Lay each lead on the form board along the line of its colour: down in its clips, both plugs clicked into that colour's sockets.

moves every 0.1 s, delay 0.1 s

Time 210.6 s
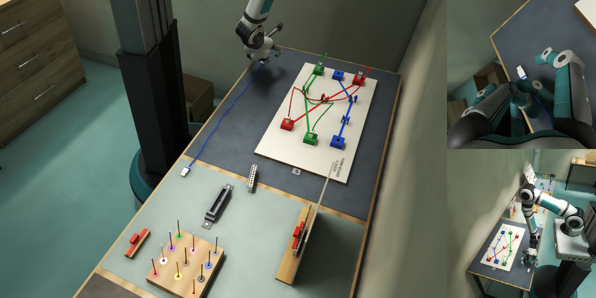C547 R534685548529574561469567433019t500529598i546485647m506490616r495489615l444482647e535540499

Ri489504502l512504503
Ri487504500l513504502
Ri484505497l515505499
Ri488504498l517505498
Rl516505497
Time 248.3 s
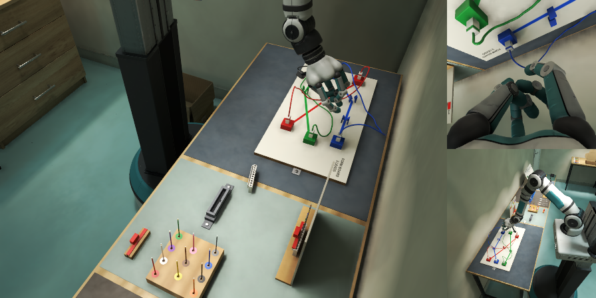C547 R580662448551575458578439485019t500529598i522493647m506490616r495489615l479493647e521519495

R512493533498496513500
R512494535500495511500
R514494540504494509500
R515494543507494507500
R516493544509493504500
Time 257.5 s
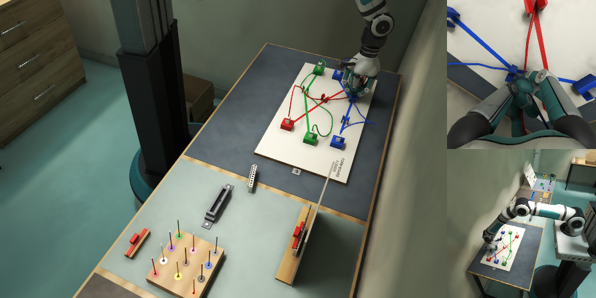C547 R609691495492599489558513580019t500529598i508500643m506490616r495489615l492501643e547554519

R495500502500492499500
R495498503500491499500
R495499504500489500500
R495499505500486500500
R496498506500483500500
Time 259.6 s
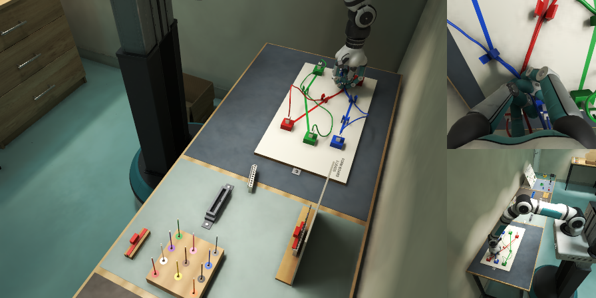C547 R604690506500599487502513599019t500529598i514496644m506490616r495489615l486496644e546544525

Ri515495503l487495502
Ri516495503l486495502
Ri516495502l485495502
Ri516495502l484495502
Ri517495501l484495501
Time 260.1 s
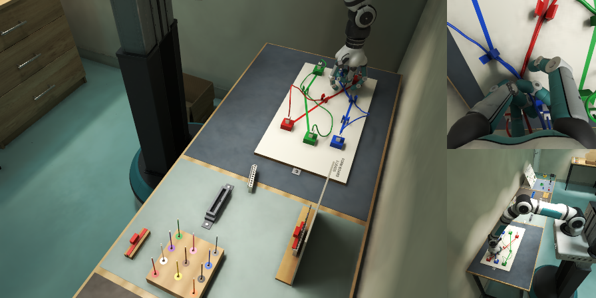C547 R604690506500599487502513599019t500529598i535489647m506490616r495489615l467489646e546544525

Ri517495500
Ri514495499
hold
hold
R499491499
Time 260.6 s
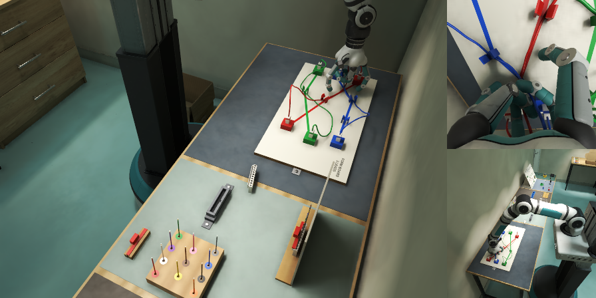C547 R604690506500599487502513599019t500529598i555482647m506490616r495489615l454485647e546544525

R499478497
R498465495
R498457494
R495457492501503499500
R491464489503508497500
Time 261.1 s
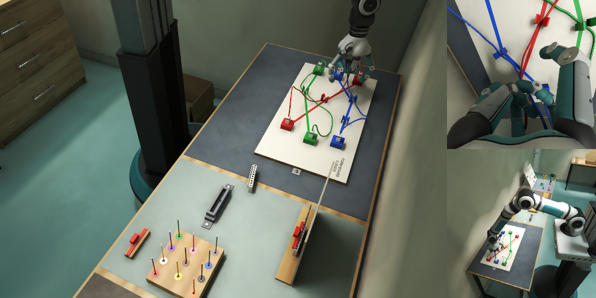C547 R604677504500599486502514599019t500529598i556481647m506490616r495489615l454485647e542534524

R489475487504514494500
R490485489505520492500
R493494494504514495500
R497498498501505498500
hold
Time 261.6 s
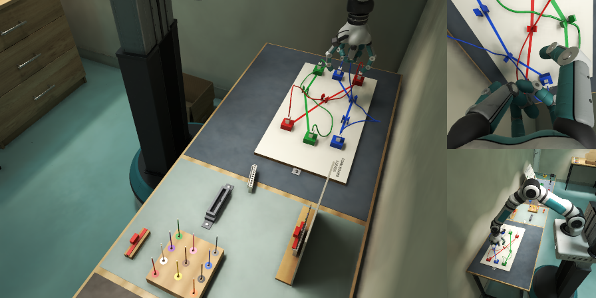C547 R600665499507599492527505596019t500529598i556481647m506490616r495489615l454485647e535522520

hold
R496497497502507497500
R493496494503514495500
R492496492503516494500
R493496493504516494500
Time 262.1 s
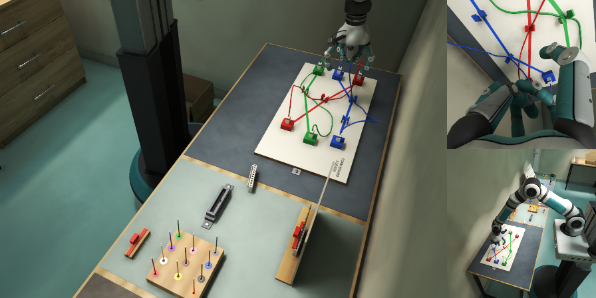C547 R599664498510599493537502593019t500529598i556481647m506490616r495489615l454485647e534520519

R491495492504520493500
R489495490504525492500
R487495489504527491500
R487495488503528491500
R488495489503528491500
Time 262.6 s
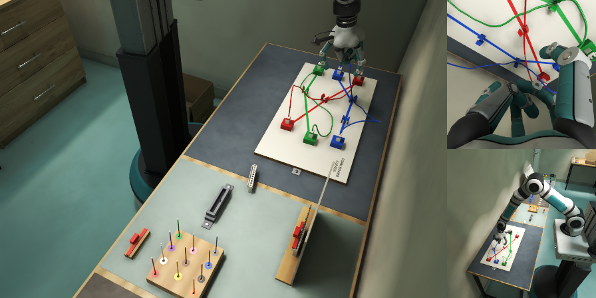C547 R593662493523597493574487566019t500529598i556481647m506490616r495489615l454485647e528514515

R488495490504527491500
R487495490504527491500
R488495489504527490500
R488495489504526490500
R488495489504524490500
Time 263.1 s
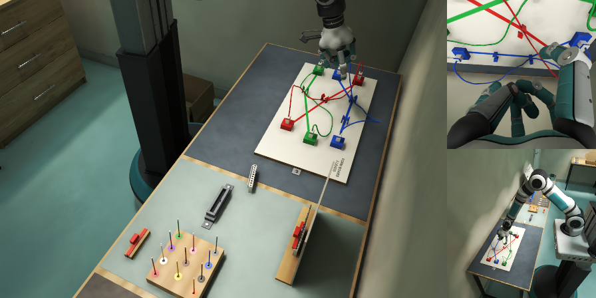C547 R588660488533593486593470524019t500529598i556481647m506490616r495489615l454485647e524511514

R492497493503515494500
hold
hold
R498499500500500500500
R498499500
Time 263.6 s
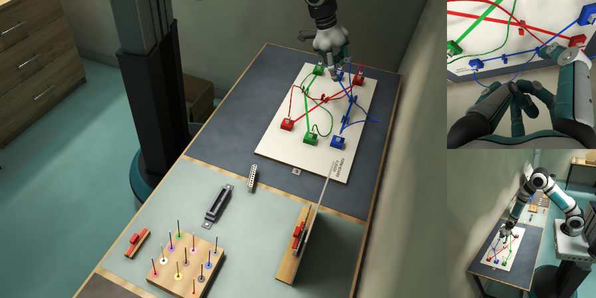C547 R586659485538591482592462500019t500529598i556481647m506490616r495489615l454485647e523509513

hold
Ri489504500l511504500
Ri487504503l511504503
Ri488504503l511504502
Ri487504502l513504500
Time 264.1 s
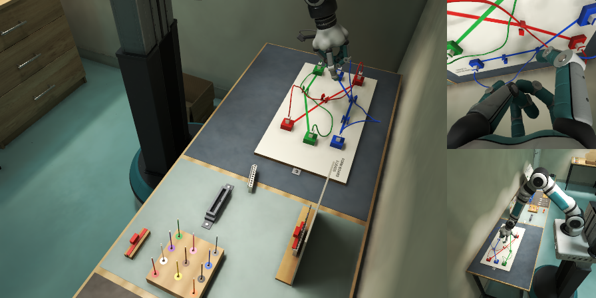C547 R585659485538591482592462500019t500529598i546485649m506490616r495489615l463488649e523509513

Ri484505499l516505498
Ri483506498
Ri483506497
Ri489504498
hold
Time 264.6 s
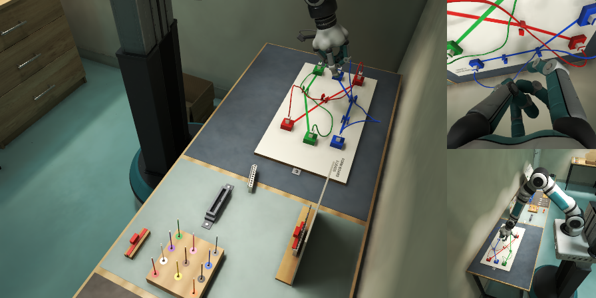C547 R585659485538591482592462500019t500529598i524492647m506490616r495489615l479493647e523509513

hold
hold
R502502496506512499500
R506505492512525498500
R507507490513529497500
R507507490513529497500
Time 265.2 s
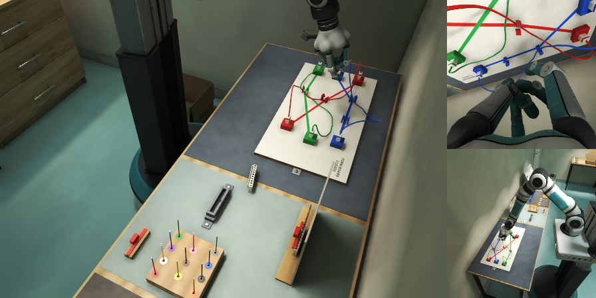C547 R587660483535592483589461474019t500529598i522493647m506490616r495489615l479493647e524512511

R506507491513530498500
R506506491512530498500
R506506490512529499500
R507506490511530499500
R507506490511530499500
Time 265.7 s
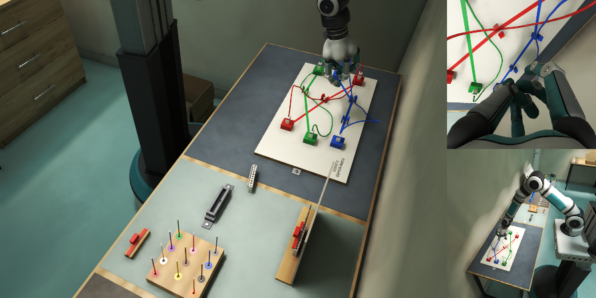C547 R591664478530594487562470428019t500529598i521493647m506490616r495489615l479493647e527516508

R507506491511530499500
R506507491510531499500
R507507491509531499500
R507506491509531500500
R507506490508531500500
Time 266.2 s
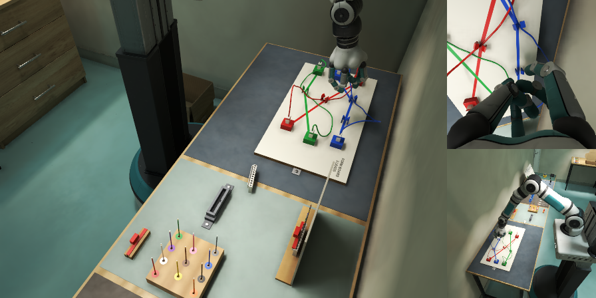C547 R595669473525596490511487401019t500529598i521493647m506490616r495489615l479493647e530523505

R507507490507531500500
R506506491506529500500
R503503495504519500500
hold
hold
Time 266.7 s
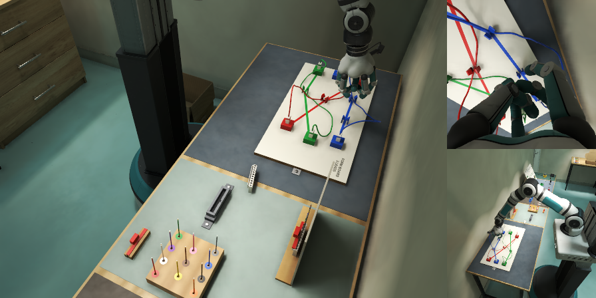C547 R598672469519598491461499408019t500529598i521493647m506490616r495489615l479493647e532529503

hold
R508494495494495499500
R516490490488490498500
R520491489486489497500
R520496489486490497500
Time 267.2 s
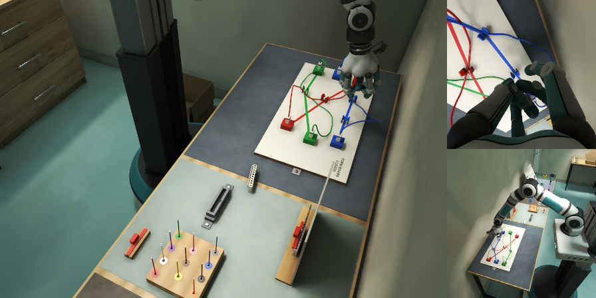C547 R602670466521596484467491406019t500529598i521493647m506490616r495489615l479493647e533529504

R522501487486490497500
R525504486486490497500
R521513487490492498500
R515524490
R509530492
